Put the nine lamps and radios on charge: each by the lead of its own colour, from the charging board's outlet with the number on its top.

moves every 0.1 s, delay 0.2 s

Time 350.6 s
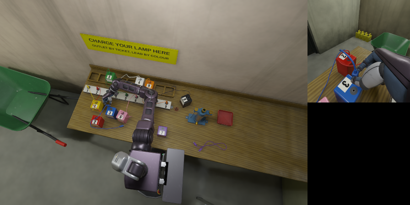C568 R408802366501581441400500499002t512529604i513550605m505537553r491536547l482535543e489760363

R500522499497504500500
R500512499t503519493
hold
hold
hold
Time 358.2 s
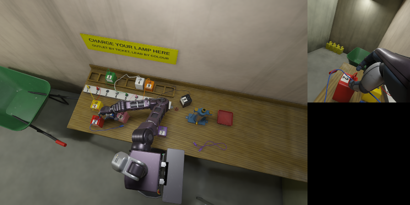C568 R403792339460587471409466524016t513519604i513560606m505537562r491534556l482533550e508768354

B502501499
B508505496
R498500499 B517512491
R496500498 B527518486
B535524482
B543528478
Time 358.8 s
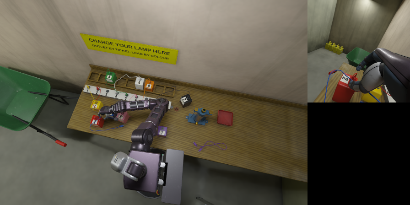C568 R400791339459587472410466526016t513519604i513560606m505537562r491534556l482533550e503768350

B548532475
B553534473
B557537471
B559538470
B558538470
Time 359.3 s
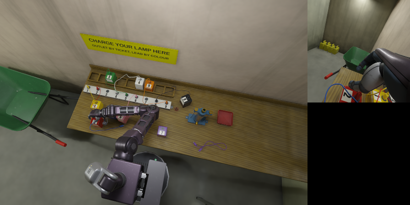C568 R382791333457587476412466534016t513519604i513560606m505537562r491534556l482533550e485768336

B557537470
B554535472
B550532474
B543528477
B536523481
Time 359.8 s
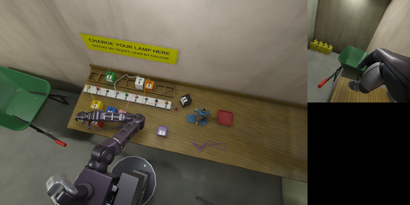C568 R359792330455587480416466543016t513519604i513560606m505537562r491534556l482533550e462768321

B528519486
B519513490
B510507495
hold
hold
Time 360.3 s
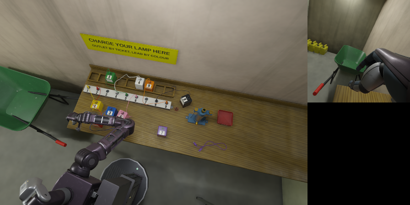C568 R346792329454587483419467547016t513519604i513560606m505537562r491534556l482533550e452768316

hold
hold
hold
hold
hold
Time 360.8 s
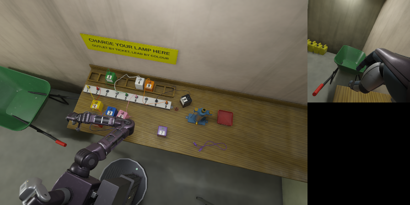C568 R347791329454587483419466547016t513519604i513560606m505537562r491534556l482533550e452768316

hold
R499500499498503498500
R501501498496507496500
R509509494494510492500
R520519490494511490500
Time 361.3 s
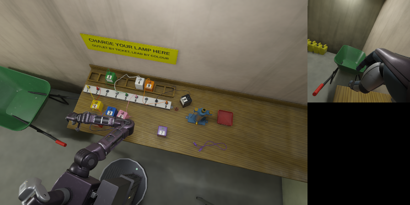C568 R347792329455588482419468550016t513519604i513560606m505537562r491534556l482533550e451769315

R530529486496508490500
R536534484499505492500
R537535484505503492500
R534533486510504493500
R522523491515505495500
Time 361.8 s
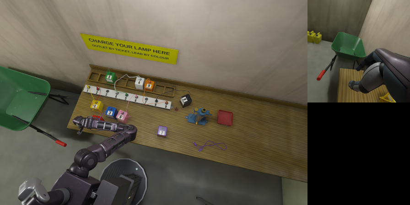C568 R362805323467593485424483562016t513519604i513560606m505537562r491534556l482533550e460774302

R511514497517506496500
R503505501519507497500
R501501503519507497500
R505499503519506496500
R514500502519503495500
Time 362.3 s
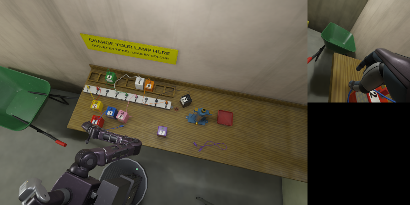C568 R369812323472595511428471564016t513519604i513560606m505537562r491534556l482533550e462783282

R528501500518500493500
R540503498516497490500
R550504497514496488500
R553507497512496486500
R548510499509501485500
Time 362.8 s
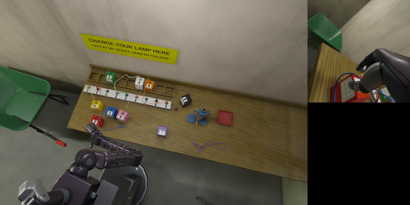C568 R381812325482590540425461554016t513519604i513560606m505537562r491534556l482533550e470777266

R540512501508507484500
R531513503506512485500e495504475
R525513505505514485500
R520514506504515486500
R517514506503515487500
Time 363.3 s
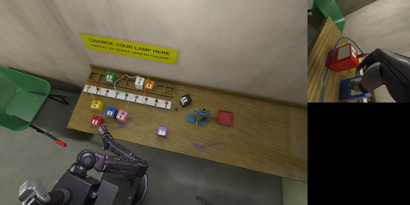C568 R404817326508584553421472555016t513519604i513560606m505537562r491534556l482533550e473772254

R515514506502516487500
R513513507501516488500
R512513508500517488500e479522505
R511513508500517488500e483519513
R511514508499516487500
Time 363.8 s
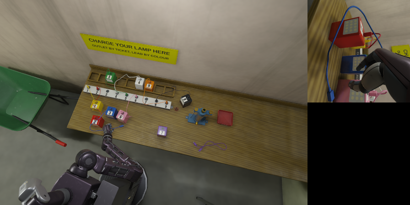C568 R413824330539577550434486574016t513519604i513560606m505537562r491534556l482533550e463784249

R512515508499516488500
R512515509499516488500
R512515508499516488500e470522506
R510515507499514488500e472519506
R509515506500512490500
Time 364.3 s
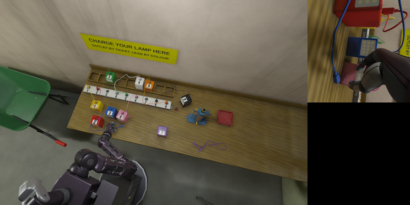C568 R421831334566566535455498589016t513519604i513560606m505537562r491534556l482533550e451794254

R506513504502507493500
R503510502503503496500
R500506500503501498500
hold
R499500499
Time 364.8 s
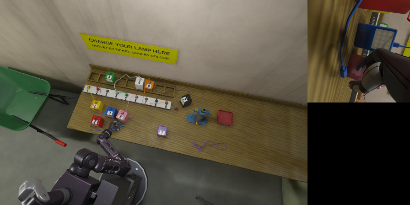C568 R425837336578557526469501595016t513519604i513560606m505537562r491534556l482533550e444798255

hold
hold
R499504500
R499509500
R498514500
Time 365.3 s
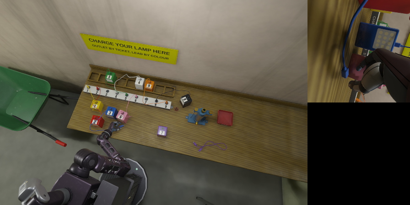C568 R425838336579556526469500595016t513519604i513560606m505537562r491534556l482533550e444798255

R498514500
R499511500
R499507500
hold
hold
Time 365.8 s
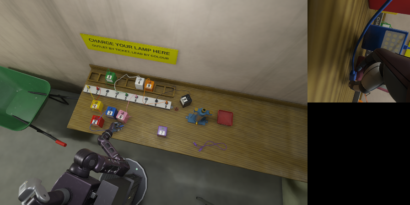C568 R425844336579556526469500595016t513519604i513560606m505537562r491534556l482533550e442799256

hold
Rt500505500i500494500
hold
Ri500493500
Rt500504500i501493500
Rt500504500i501493500
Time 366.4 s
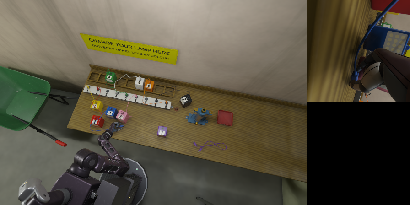C568 R425844336578556526469500595010t513523604i513555606m506537562r491534556l482533550e442799256

Ri501493500
Rt499500500i500496499
Rt500507498i501491497r500500499l500500499
Rt501516495i503484493m500500497r500500497l501500498
Rt503523491i504480490
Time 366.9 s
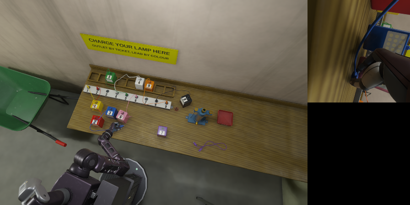C568 R425844336578556526469500595006t513524605i513548606m505537562r491534555l482533550e442799256

Ri504481491l501501498
Ri504480491m500500497r500500498l501500498
Ri504480491r500500498
Rm500500497r500500498l500500498
hold
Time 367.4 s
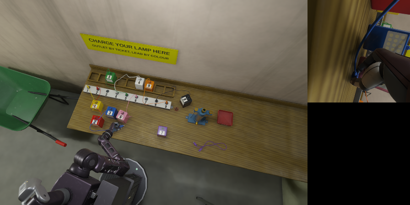C568 R425844336578556526469500595003t513527604i513548606m506537558r492534552l483533547e442799256

R499498499i504479490m500500497r500500498l500500498
R498489500500501499500
R496479501500502500500
R493472502501502507500m500501498r500501498l500501499
R491469503502501515500e512494502
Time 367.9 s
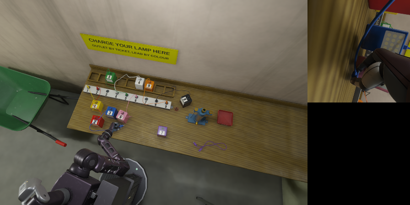C568 R424839337579557525470500595003t513527604i514548606m506537554r492533549l482533545e442799256

R491470503503500520500e516492503
R492472504503500521500
R492475503503500520500
R491476503504499520500e515491501
R491477503504498520500t503520492r500501499l500501499e518489501
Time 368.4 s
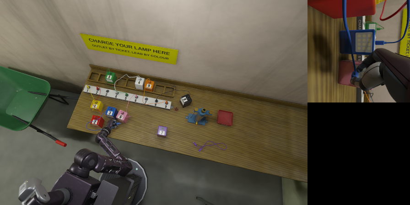C568 R420827338558577527472488595003t513527604i514548606m506538553r492534548l482534544e447796256

R492478503504497520500e517489500
R493478503504497521500
R493478503504497521500e521485499
R493479502504496520500e525480503
R492480503504495519500e523481501
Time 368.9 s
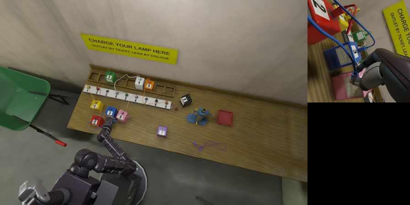C568 R415816340527590533475473593003t513527604i514548606m506538553r492535547l482535543e456790255

R492481503504494519500e517484496
R492480503505494519500e514485494
R492480503505494520500
R492480504504494520500
R491480507504495520500
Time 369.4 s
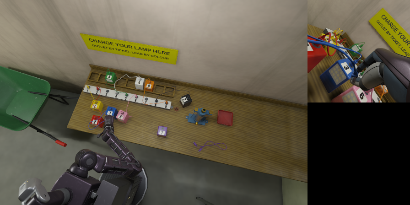C568 R410806342489591541479458588003t513527604i514548606m506538553r492535547l482535543e465782254

R490480510504496520500
R489481515502500520500
R487481520500504519500
R487485525498509516500
R487489528496513513500
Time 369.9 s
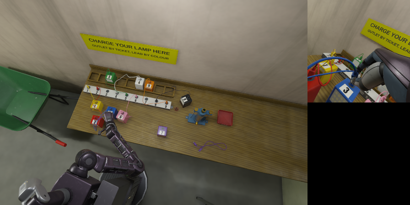C568 R405797348462582543491451587003t513527604i514548606m506538553r492535547l482535543e466781257

R489494528494517509500
R490497526492518506500
R492499525492519505500
R493500524492519505500
R493501524492519505500
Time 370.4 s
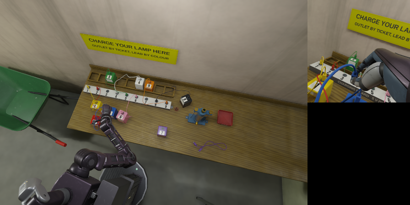C568 R400794361460580545522461589003t513527604i514548606m506538553r492535547l482535543e449795270

R492501524492518505500
R493500524492518506500
R493500524493518507500e457506529
R494500524494519507500e436508523
R494501524494518508500e415505517
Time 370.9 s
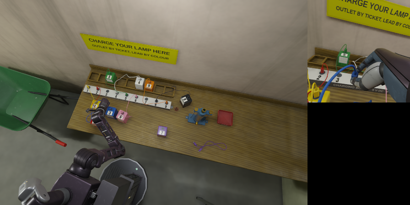C568 R397794374466583545553478582003t513527604i514548606m506538553r492535547l482535543e428801285

R493502523493518509500e414496517
R492502522493517509500e430487520
R495501518494513508500e451485519
R498500514496508507500e466486515
R499499507498503504500e481491509
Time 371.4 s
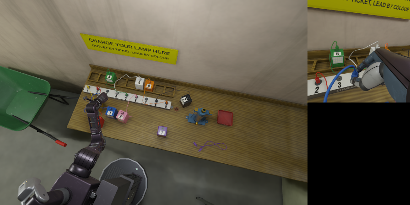C568 R393795386466583544577497564003t513527604i514548606m506538553r492535547l482535543e393798294

hold
hold
hold
Rt504520492r499501500
R500500499
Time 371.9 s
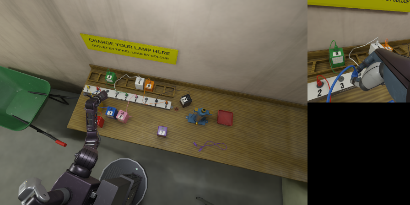C568 R393795387465583544578500563003t513527604i514548606m506538553r492535547l482535543e388796296

hold
hold
hold
hold
hold
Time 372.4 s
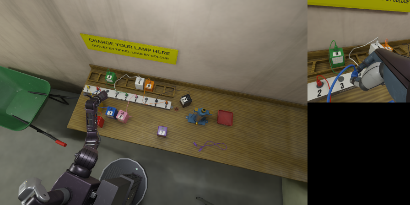C568 R393795387465583544578500563003t514527604i514548606m506538553r491536547l482535543e388796295

hold
R500508507e491496502
R499519516e489494505
R497531527
R497538534
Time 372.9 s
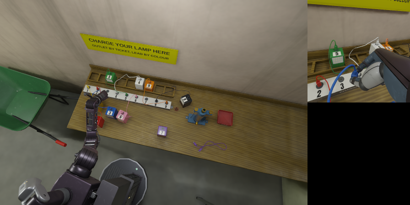C568 R393799390465583544578500563003t514527604i514548606m506538553r491536547l482535543e386795296

R498542537
R498542536
R498539531
R498534524
R499528515
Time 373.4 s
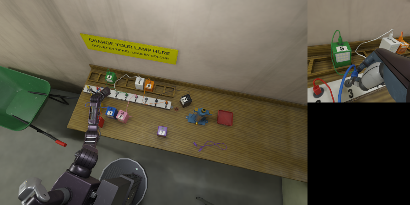C568 R392819408465583543578500563003t514527604i514548606m506538553r491536547l482535543e389791305

R500521506
R500512501
hold
hold
hold
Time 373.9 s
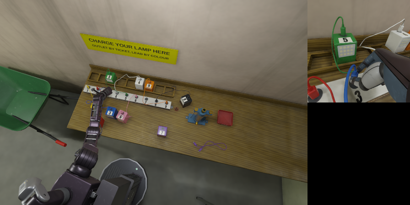C568 R391828412465583544578500563003t514527604i514548606m506538553r491536547l482535543e391788309

hold
hold
R501498499t502520492
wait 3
R500501498502500495500
R500503497504500491500
R499505497504500492500
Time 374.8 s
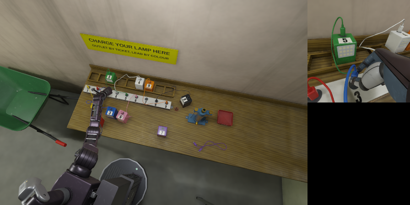C568 R392828412466583544578498563003t514527604i514548606m506538553r491536547l482535543e391789309

R499505498
R499505499501500499500
R500505499501500499500
R499506498501500499500
R499507498501500499500t500520493
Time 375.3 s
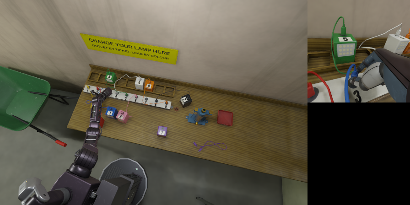C568 R391830412473583548577489563003t515527604i514548606m506538553r491536547l482535543e391789308

hold
R500504499500500499500
hold
hold
hold
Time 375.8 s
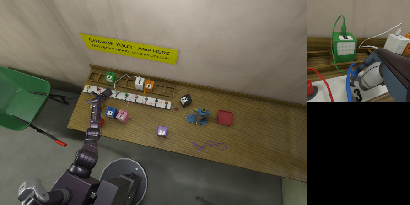C568 R391832412474583549577487562003t515527604i514547605m506538553r491536547l482535543e391790308

hold
R500500499t500510497i502489496
R500499499t500501500i500499500
Rt500498500i500502500
Rt500496500i499504500
Rt499491499i499511499m500500502r500500501l500500501
Rt498491499i499512499m500501503r500499504l501498502
Rt498496500i499508500m500499504r500499503l500498504
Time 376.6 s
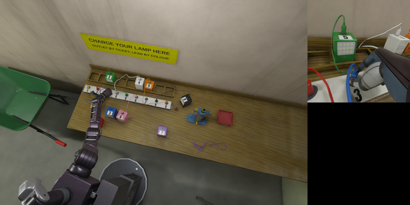C568 R391832412474583549577488563008t515524605i514551606m506538553r491536547l482535543e391790308

Rm500500505r500499505l500499503
R501493496500499500500i500499500m500500505r500500503l500500502
R503483492500497499500t499502500i500499500m500500504l500501503
R504474489499493497500r500500502
R503470488498487494500l501500501
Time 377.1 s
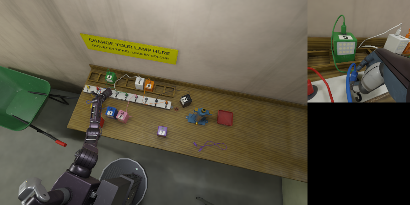C568 R392831411474583548577488563018t513518604i513560605m506538559r491535553l481533547e391791306

R500471489497483492500m500500501l501500501
R499473490497481492500r500500501
R498475491498481492500m500499501l500500501
R498477492499481491500r500499501
R497478492500481491500l500499501
